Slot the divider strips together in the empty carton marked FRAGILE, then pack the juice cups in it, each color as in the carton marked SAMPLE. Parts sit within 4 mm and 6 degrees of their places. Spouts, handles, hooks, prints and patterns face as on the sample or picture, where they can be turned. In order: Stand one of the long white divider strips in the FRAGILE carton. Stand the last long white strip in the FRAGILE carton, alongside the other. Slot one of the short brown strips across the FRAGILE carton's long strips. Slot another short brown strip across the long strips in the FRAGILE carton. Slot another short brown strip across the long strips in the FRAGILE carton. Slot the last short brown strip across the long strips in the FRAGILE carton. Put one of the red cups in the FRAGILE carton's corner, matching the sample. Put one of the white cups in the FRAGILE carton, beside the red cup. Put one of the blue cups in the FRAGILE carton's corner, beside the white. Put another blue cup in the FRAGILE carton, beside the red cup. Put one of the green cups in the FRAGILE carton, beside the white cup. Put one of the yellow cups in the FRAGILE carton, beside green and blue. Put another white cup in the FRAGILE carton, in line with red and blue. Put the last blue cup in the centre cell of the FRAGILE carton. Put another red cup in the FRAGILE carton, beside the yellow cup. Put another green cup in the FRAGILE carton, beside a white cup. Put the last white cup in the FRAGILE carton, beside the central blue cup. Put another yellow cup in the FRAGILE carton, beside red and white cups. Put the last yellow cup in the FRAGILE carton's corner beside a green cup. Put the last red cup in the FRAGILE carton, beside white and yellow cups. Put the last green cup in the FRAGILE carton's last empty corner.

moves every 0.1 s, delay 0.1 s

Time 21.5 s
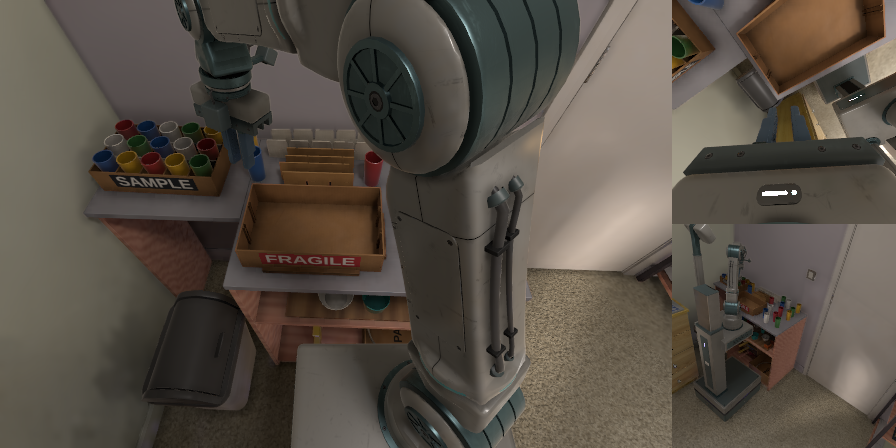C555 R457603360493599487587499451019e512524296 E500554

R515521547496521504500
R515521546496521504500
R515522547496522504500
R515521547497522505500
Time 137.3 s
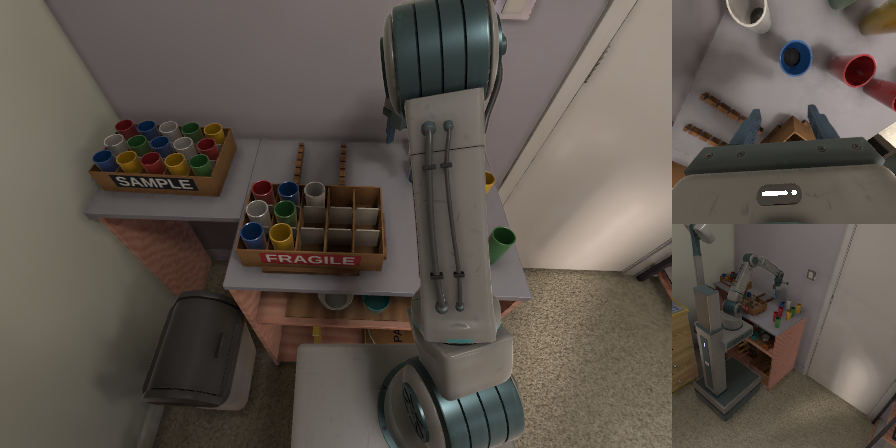C555 R539639408500600500568500427067e521541330 E500554

R529509513
R517512508
R507508504
hold
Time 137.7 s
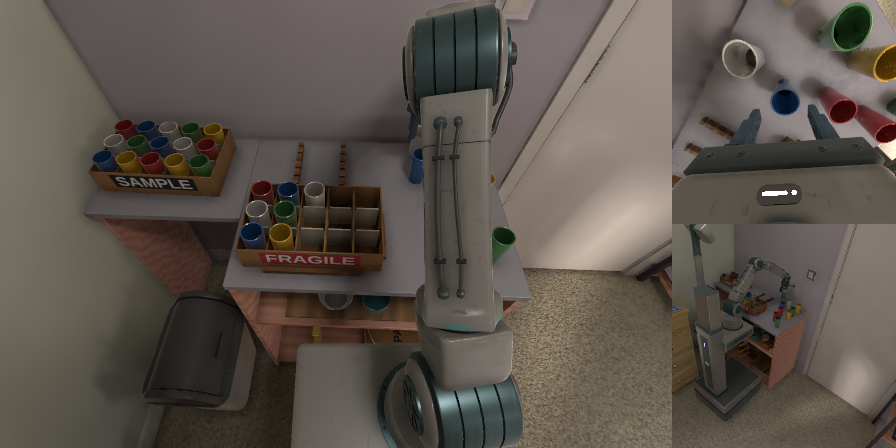C555 R553642414500600500568500427067e528547337 E500554

hold
hold
R500505500
R501511500
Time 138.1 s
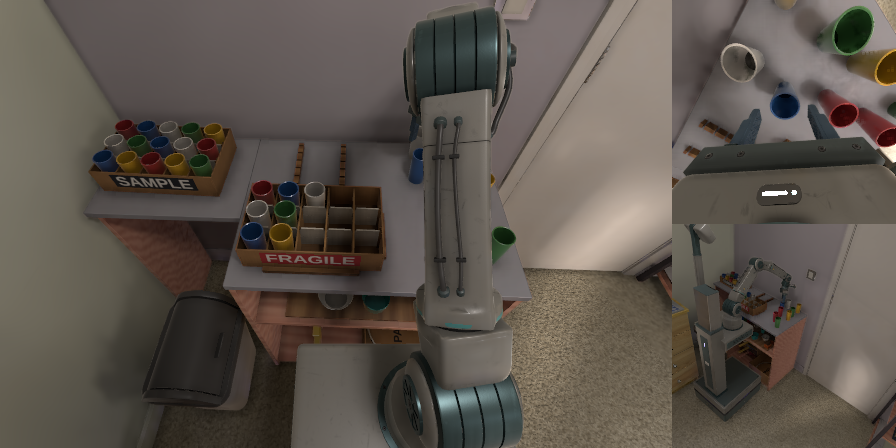C555 R553643414500600500568500427067e528548337 E500554

R501517500
R500520499
R500517499e497507506
R500512500
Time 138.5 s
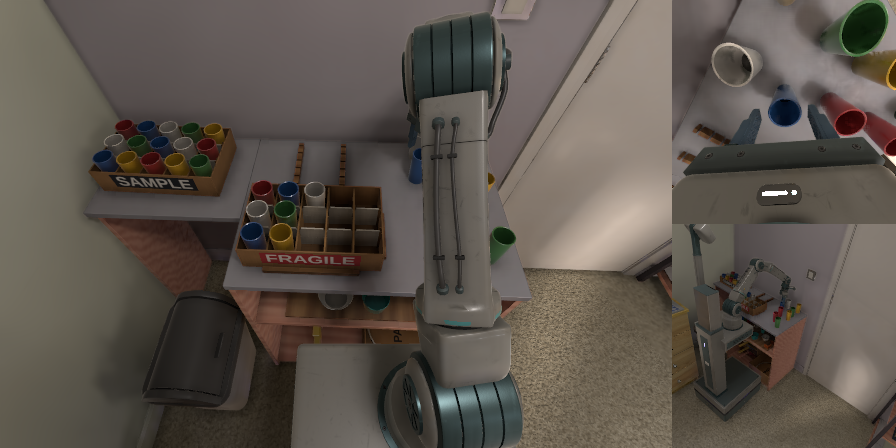C555 R553649414500600500568500427067e528550339 E500554

R500507500
hold
hold
hold
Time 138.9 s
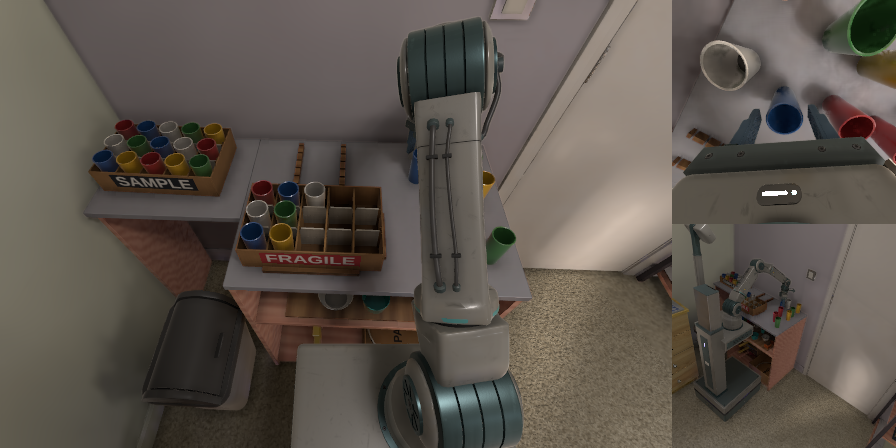C555 R553653414500600500568500427067e527551341 E500554

R500500500500500500478
hold
hold
hold
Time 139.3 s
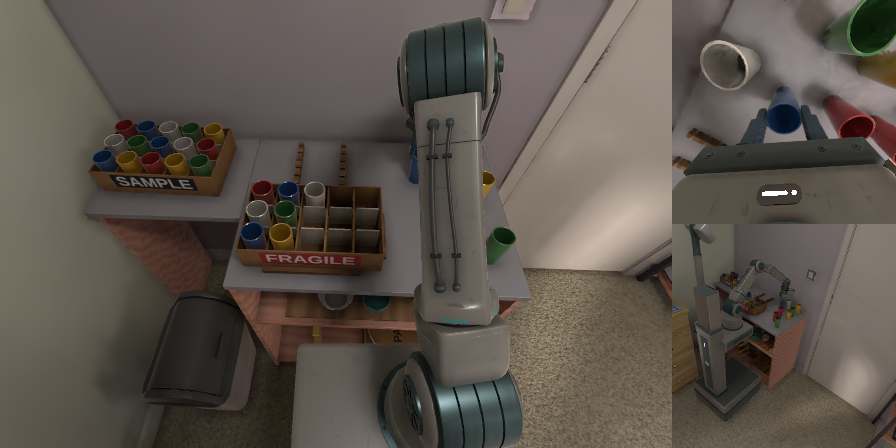C555 R553653414500600500568500427047e527551341 E500554

hold
R500500500500500500497
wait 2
R500489500500500500494
R500477500
R500462500
R500453500
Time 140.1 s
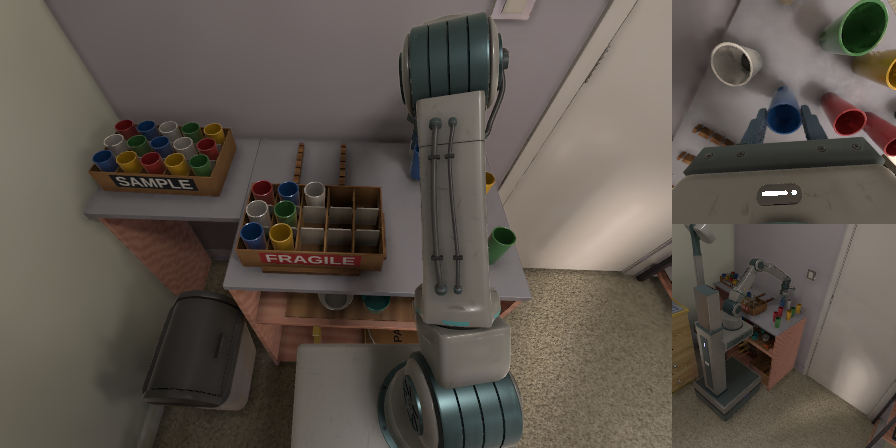C555 R553647414500600500568500427047e527550339 E500554

R498447498
R493449495
R478466485
R463484475
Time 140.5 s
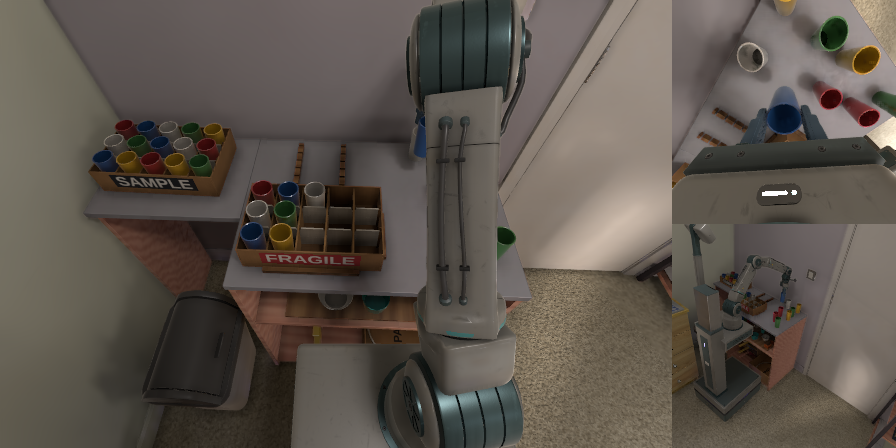C555 R551625412500600500568500427047e527542332 E500554

R454495470
R454498469
R455500469
R454500469
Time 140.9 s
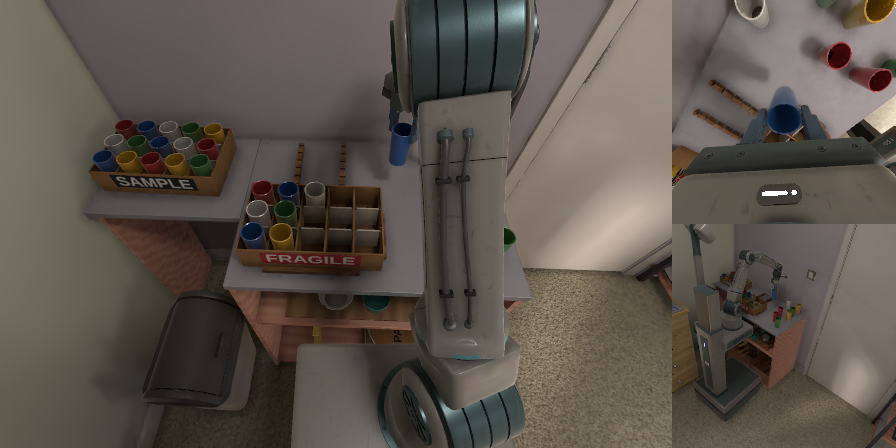C555 R532623400500600500568500427047e521533319 E500554

R454500469
R454500469
R454499469
R454499469
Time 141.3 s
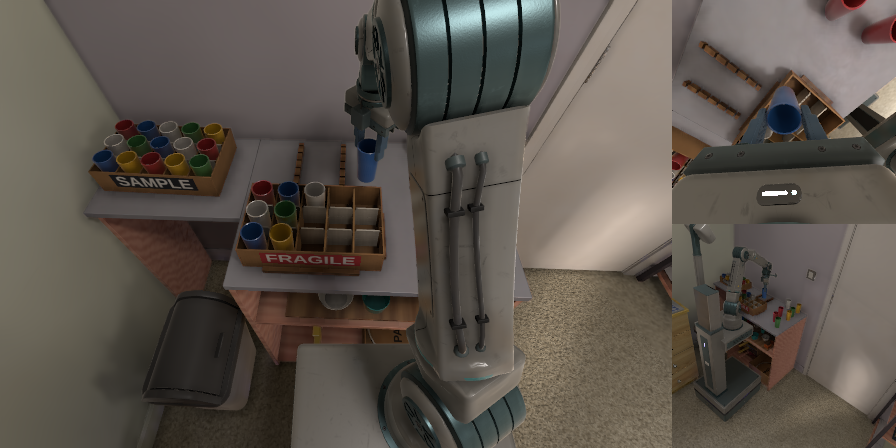C555 R512623386500600500568500427047e516528307 E500554

R455500469
R455501469
R457505471
R462510475e489499490
